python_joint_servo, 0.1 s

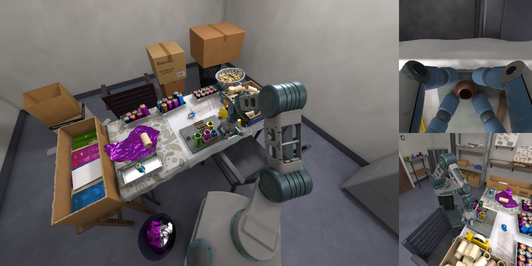R joints 13 -45 36 108 -1 33 -61, 558 180 37, 5 5 -100, -6 100 5, 32, tips 0 -26 158, 25 0 158, 0 26 157, -25 0 158. Torso joints 543. Base. Head 19 54. Camera 9 187 765, 56 19 -81, 32 -95 0
arm.servo_j([0.229, -0.790, 0.627, 1.877, -0.018, 0.570, -1.056])
arm.gripper.move(0.032)
arm.move_thumb(0.000, -0.026, 0.158)
arm.move_index(0.025, 0.000, 0.158)
arm.move_middle(0.000, 0.026, 0.157)
arm.move_ring(-0.025, 0.000, 0.158)
torso.move(0.543)
base.move(0.000, 0.000, 0.000)
head.move(0.323, 0.945)

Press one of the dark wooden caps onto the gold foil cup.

arm.servo_j([0.256, -0.810, 0.615, 1.925, -0.036, 0.490, -1.055])
arm.move_index(0.026, 0.000, 0.158)
arm.move_middle(0.000, 0.025, 0.158)
